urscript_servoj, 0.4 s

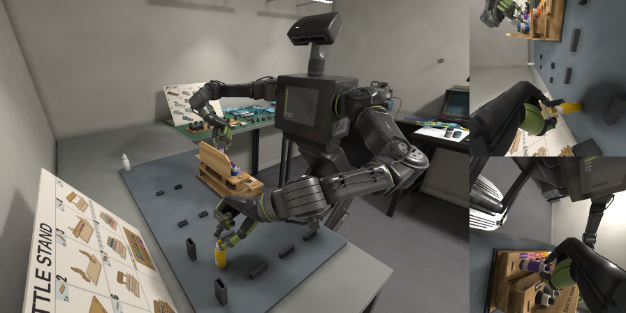R joints 84 58 -85 110 128 -62 -111, 408 -119 933, 38 44 -82, -77 64 -1, 6, tips 16 31 124, 15 61 125, 7 44 66, -10 41 59, -22 41 53. L joints 69 45 -63 61 118 -59 -121, 653 255 898, 69 -18 -71, 25 97 0, 13, tips 15 -27 124, 15 -67 126, 6 -43 74, -10 -40 66, -21 -39 59. Torso joints 358. Base. Camera 850 588 1283, -53 -74 -42, -81 59 -1
servoj([1.4660, 1.0177, -1.4806, 1.9214, 2.2356, -1.0880, -1.9336]) # right
rq_move(238) # right
set_thumb([0.016, 0.031, 0.124]) # right
set_index([0.015, 0.061, 0.125]) # right
set_middle([0.007, 0.044, 0.066]) # right
set_ring([-0.010, 0.041, 0.059]) # right
set_little([-0.022, 0.041, 0.053]) # right
servoj([1.1992, 0.7882, -1.0948, 1.0705, 2.0622, -1.0323, -2.1049]) # left
rq_move(221) # left
set_thumb([0.015, -0.027, 0.124]) # left
set_index([0.015, -0.067, 0.126]) # left
set_middle([0.006, -0.043, 0.074]) # left
set_ring([-0.010, -0.040, 0.066]) # left
set_little([-0.021, -0.039, 0.059]) # left
set_torso([0.358])
set_base([0.000, 0.000, 0.0000])

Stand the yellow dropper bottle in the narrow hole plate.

servoj([1.4564, 1.0155, -1.4833, 1.9216, 2.2271, -1.0857, -1.9433]) # right
rq_move(255) # right
set_thumb([0.015, 0.037, 0.123]) # right
set_index([0.016, 0.055, 0.124]) # right
set_middle([0.007, 0.044, 0.067]) # right
set_ring([-0.010, 0.042, 0.059]) # right
set_little([-0.021, 0.041, 0.054]) # right
servoj([1.1664, 0.7784, -1.0842, 1.0524, 2.0643, -1.0212, -2.1385]) # left
rq_move(246) # left
set_thumb([0.015, -0.033, 0.124]) # left
set_index([0.016, -0.058, 0.125]) # left
set_ring([-0.010, -0.040, 0.065]) # left
set_base([0.000, 0.000, -0.0001])
